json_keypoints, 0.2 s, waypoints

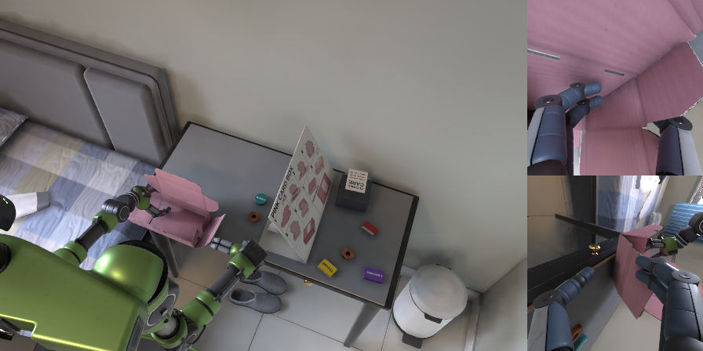R 476 -247 65, 31 80 -52, -12 58 81, 58, tips 0 -38 145, 12 37 146, -12 37 147. L 625 16 36, 34 -58 -74, 93 30 19, 39, tips 0 31 145, 12 -26 142, -12 -24 146. Base. Camera -199 -528 1633, 54 10 -84, 20 -98 1
{"right": {"points": [439.1, -342.4, 128.0, 480.8, -269.4, 34.0, 471.5, -224.6, 96.8], "thumb": [0.0, -38.3, 145.2], "index": [11.5, 36.5, 146.2], "middle": [-11.5, 36.7, 147.2]}, "left": {"points": [583.8, 85.2, 124.3, 652.3, 24.5, 41.2, 597.1, 6.6, 29.9], "thumb": [0.0, 31.1, 145.3], "index": [11.5, -26.2, 142.0], "middle": [-11.5, -24.2, 146.0]}, "base": [0.0, 0.0, 0.000]}

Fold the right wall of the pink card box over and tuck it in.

{"right": {"points": [476.5, -329.9, 135.3, 503.9, -248.5, 42.8, 496.8, -208.0, 109.7], "thumb": [0.0, -38.0, 145.2], "index": [11.5, 36.3, 146.3], "middle": [-11.5, 38.5, 146.2]}, "left": {"points": [580.6, 86.8, 111.3, 644.8, 27.6, 26.0, 603.4, 14.7, 15.5], "thumb": [0.0, 26.3, 144.7], "index": [11.5, -27.7, 146.1], "middle": [-11.5, -24.0, 146.1]}, "base": [-0.1, 0.0, 0.000]}
